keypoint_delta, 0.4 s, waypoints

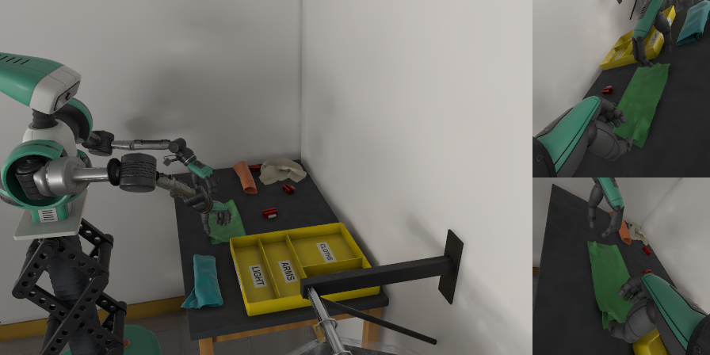R -217 1009 1541, 1 100 5, 47 -5 88, 49, tips 15 15 124, 21 79 125, 4 79 125, -12 80 122, -28 82 109. L -268 997 1765, 11 99 -5, -88 12 46, 28, tips 15 -25 124, 21 -68 126, 4 -68 126, -12 -69 122, -27 -71 109. Base. Camera 1069, -1 47 88, 100 3 0

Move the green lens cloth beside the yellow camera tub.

R512495563533499483467501508t500500500i500500500m500501499r500500500l500500500 L468441544536501481543481484t500500500i500500500m501500500r500500500l500501500 B500500500
